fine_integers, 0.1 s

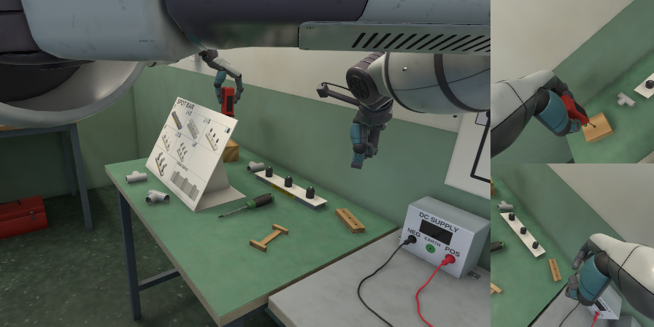R 650 -373 214, 0 0 -100, 100 -1 0, 6, tips 24 40 134, 27 77 135, 9 54 93. L 982 228 256, 0 2 -100, -83 56 2, 37, tips 21 -28 153, 29 -85 154, 6 -86 155. Base. Camera -121 -499 496, 81 46 -37, 51 -86 4
65042,-37290,21389,-22275,-22140,43,584,2362,3953,13350,2652,7718,13512,854,5436,9256,98198,22775,25562,-14756,27652,375,3698,2136,-2801,15350,2943,-8507,15432,602,-8570,15465,0,0,0

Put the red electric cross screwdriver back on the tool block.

65016,-37293,21409,-22275,-22142,41,605,2374,3964,13341,2650,7727,13510,852,5451,9215,98171,22856,24709,-14808,27753,296,2154,2198,-4399,15038,2930,-7574,15216,618,-7978,15281,0,5,-2
